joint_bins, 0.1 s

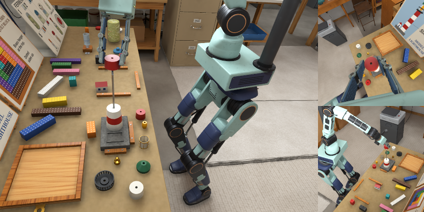R joints 19 15 21 108 35 48 93, 531 135 304, 24 51 -83, 91 -41 1, 46. Torso joints 377. Camera 643 755 644, -32 -70 -64, -94 34 9

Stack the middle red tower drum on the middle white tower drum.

128 128 128 128 128 128 128 65 128
